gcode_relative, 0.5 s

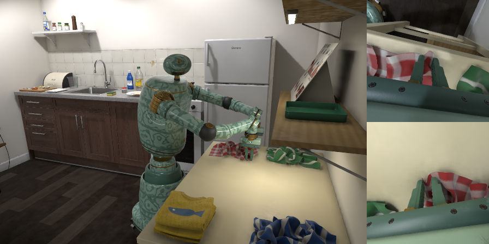R 579 -112 774, -3 1 -100, -100 6 3, 16. L 591 112 774, -2 1 -100, 100 -6 -2, 16. Base. Camera 656 -1557 1392, -29 92 -27, 95 30 -2

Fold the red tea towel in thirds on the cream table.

T1 G91 G1 X-6.8 Y0.4 Z-0.1 A-0.1 B-0.3 C0.0 S7.1
T2 G91 G1 X-6.4 Y0.4 Z-1.0 A-0.1 B0.0 C0.0 S7.2
